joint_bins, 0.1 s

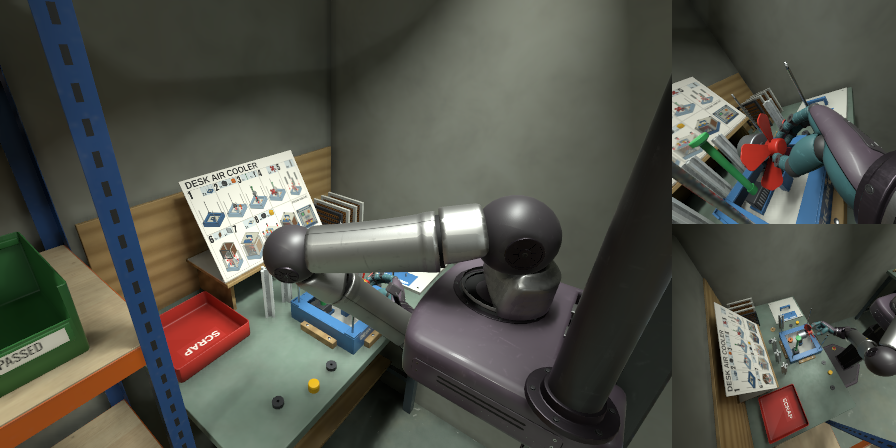R joints -27 103 -20 120 58 -84 116, 405 -160 140, 95 -6 -32, 1 -98 20, 20, tips 14 27 124, 23 62 125, 6 62 125, -10 43 56, -22 42 51. Torso joints 922. Base. Camera -20 521 735, 55 -70 -46, -78 -63 1

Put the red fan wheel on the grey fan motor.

128 128 127 128 127 128 129 13 128 128 128 128 128 128 128 128 128 128 128 128 128 128 128 128 128 128 128
